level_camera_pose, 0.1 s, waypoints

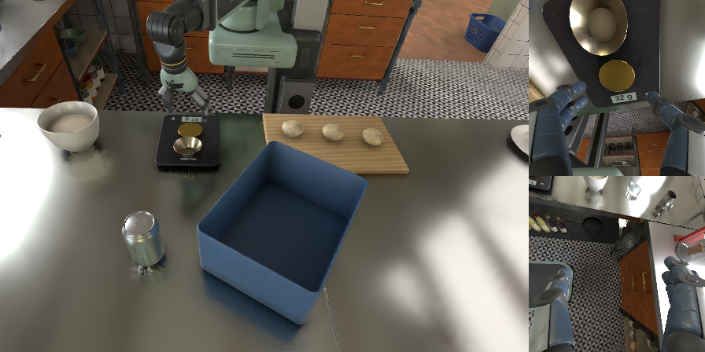R -534 302 1243, -19 76 -62, -95 -31 -9, 126, tips 0 -75 146, 12 74 147, -12 74 147. L -163 531 737, 8 98 18, -97 4 22, 85, tips 0 51 145, 12 -51 147, -12 -51 147. Camera 1523, 7 72 69, 100 -9 0
R367575561481576438405469491126t500500500i500500500m500500500 L459633434508598518403504522085t500500500i500500500m500500500

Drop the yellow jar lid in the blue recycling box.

L460643435508598518403504522074t500494500i500503500m500503500
